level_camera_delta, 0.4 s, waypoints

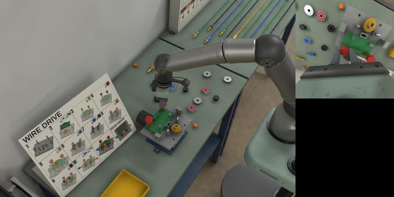R 51 1100 873, 0 100 0, -17 0 -99, 29. Base. Camera 1249, -1 78 63, 100 1 0

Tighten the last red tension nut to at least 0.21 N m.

R500501500500500500471 B500500500
